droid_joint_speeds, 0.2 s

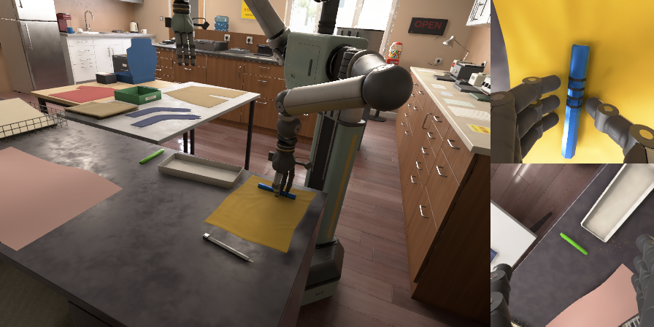R joints 142 7 -134 75 -74 58 55, 581 -116 395, 0 0 -100, 0 100 0, 126, tips 0 -75 145, 23 74 147, 0 74 147, -23 74 147. L joints 94 62 -118 136 -71 -15 22, 328 273 21, -1 -1 -100, 75 66 -2, 26, tips 0 23 145, 23 -21 146, 0 -21 147, -23 -21 147. Torso joints 662. Base. Camera 797 995 527, -37 -82 -44, -92 38 8

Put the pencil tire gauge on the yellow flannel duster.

[-0.02, 0.03, 0.03, 0.04, 0.01, -0.04, 0.03, 0.00, 0.000, 0.000, 0.000, 0.000, 0.000, 0.000, 0.000, 0.000, 0.000, 0.000, 0.000, 0.000, 0.15, 0.03, 0.02, 0.09, -0.09, 0.12, 0.08, 0.79, 0.000, 0.000, 0.000, 0.000, 0.000, 0.000, 0.000, 0.000, 0.000, 0.000, 0.000, 0.000, 0.013, 0.000, 0.000, 0.00]
